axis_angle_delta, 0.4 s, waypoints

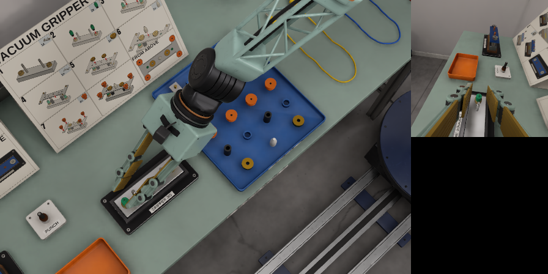R 1020 -419 114, 74 -1 -68, -1 -100 1, 38. Base. Camera 1113 -64 1301, -24 -27 -93, -75 66 0

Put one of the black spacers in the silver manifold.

position: -14.8 3.1 1.3; rotation: 0.55 0.73 0.41 0.5
base: 0.0 0.0 0.0
